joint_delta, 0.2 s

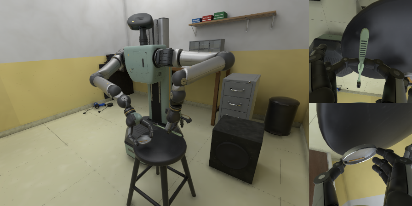R joints 69 -8 -92 75 -38 -17 9, 463 343 502, 13 70 -71, -86 43 27, 60, tips 0 -42 145, 23 44 147, 0 36 147, -23 36 147. L joints 102 94 -116 124 -77 4 -60, 309 410 495, -7 -21 -98, 100 0 -7, 8, tips 0 16 129, 23 -82 143, 0 -10 131, -23 -82 143. Torso joints 356. Camera 904 801 933, -71 -61 -35, -63 77 -5

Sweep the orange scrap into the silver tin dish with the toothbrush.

R496442504408514480511497t500503500i500495500m500500500r500500500 L500499500500499500499492t500497498i500500500m500505497r500500500
